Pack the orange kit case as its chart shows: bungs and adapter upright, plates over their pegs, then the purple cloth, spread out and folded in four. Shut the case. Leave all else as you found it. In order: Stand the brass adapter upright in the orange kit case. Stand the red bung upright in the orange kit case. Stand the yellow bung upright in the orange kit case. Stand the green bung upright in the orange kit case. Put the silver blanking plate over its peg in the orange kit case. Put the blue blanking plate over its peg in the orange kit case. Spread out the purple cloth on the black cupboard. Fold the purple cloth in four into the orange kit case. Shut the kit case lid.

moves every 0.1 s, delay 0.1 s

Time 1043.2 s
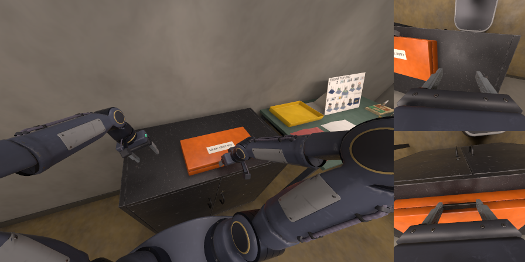C545 R540650343490594533404500471080e570537275 L446622332525597507408526471080e425537255

hold
hold
R500499499500500500500
hold
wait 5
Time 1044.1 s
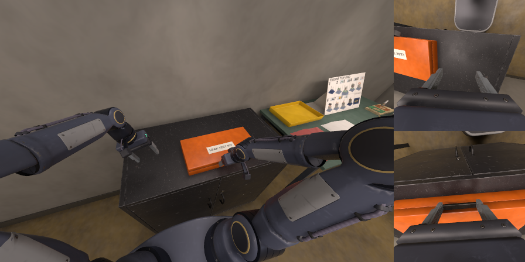C545 R540650343490594534404500470080e569537275 L446622333525597507408526471080e425537255

hold
R500499499500500500510
R500499499500500500508
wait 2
R500499500500500500506
hold
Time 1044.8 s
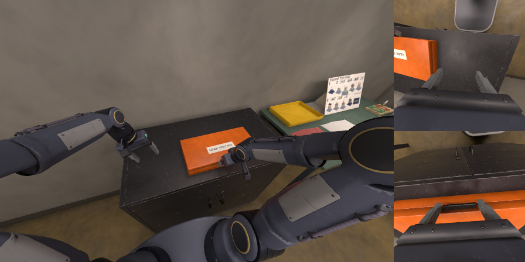C545 R540650342490594534404500470090e570537275 L446622333525597507408526471080e425537256

hold
hold
hold
R500493498
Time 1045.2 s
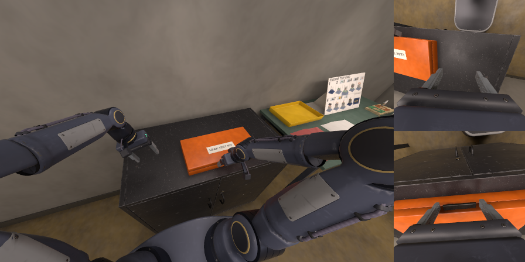C545 R540650343490594533404500470096e569537275 L446622333525597507408526471080e425537256

R500483496500500500506
R502473494
R504467493
R509467494
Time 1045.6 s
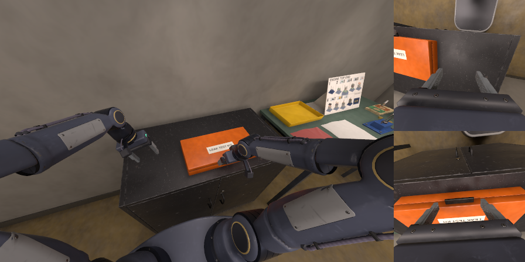C545 R541643341490594533404500471102e571537268 L446622333525597507408526471080e425537256

R515468496
R525472500
R535473504500500500503
R541476506
